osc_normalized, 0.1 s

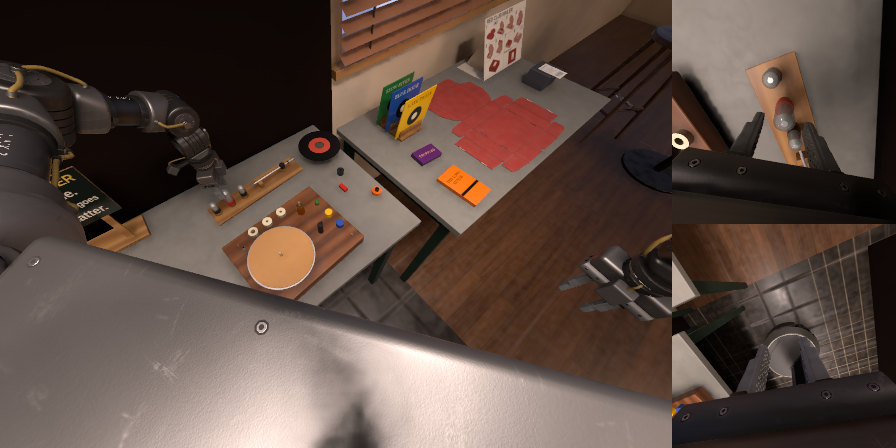R 347 -430 252, -1 0 -100, -71 -70 0, 39. L 503 509 101, -1 0 -100, 90 43 -1, 51. Base. Camera 114 16 752, 47 12 -87, 25 -97 0

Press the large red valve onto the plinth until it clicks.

[0.000, 0.000, 0.000, 0.000, 0.000, 0.000, 0.29, 0.002, -0.002, -0.070, 0.000, 0.000, 0.000, 0.07, 0.000, 0.000, 0.000]
